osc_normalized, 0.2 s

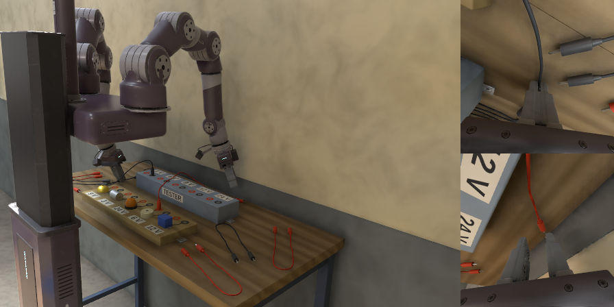R 464 -138 903, 24 -24 -94, 70 71 0, 27. L 276 319 838, 37 -4 -93, -26 95 -15, 2. Base. Camera -514 -1049 1348, 70 67 -25, 70 -71 5

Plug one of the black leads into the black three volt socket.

[0.030, 0.014, -0.068, -0.065, -0.054, 0.042, 0.42, 0.000, 0.000, 0.000, 0.000, 0.000, 0.000, 0.99, 0.000, 0.000, 0.000]
